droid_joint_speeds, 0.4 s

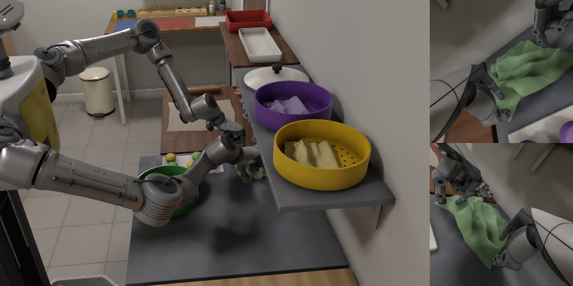R joints 63 12 -78 68 22 -39 61, 737 159 32, 20 14 -97, 80 55 24, 20, tips 14 26 134, 16 76 135, 7 47 81, -11 43 71. L joints 78 61 -120 97 24 -34 108, 696 322 16, 0 0 -100, -100 -7 0, 11, tips 15 -31 134, 16 -68 135, 7 -47 78, -11 -44 69. Torso joints 734. Base. Camera 524 -1027 919, 6 84 -54, 100 -9 -3

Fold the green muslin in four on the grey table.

[-0.04, -0.04, 0.00, -0.08, -0.03, 0.05, -0.01, 0.81, 0.000, 0.000, 0.000, 0.000, 0.000, 0.000, 0.000, 0.000, 0.000, 0.000, 0.000, 0.000, 0.00, 0.00, 0.00, -0.01, 0.00, 0.00, 0.00, 0.88, 0.000, 0.000, 0.000, 0.000, 0.000, 0.000, 0.000, 0.000, 0.000, 0.000, 0.000, 0.000, 0.000, 0.000, 0.000, 0.000]
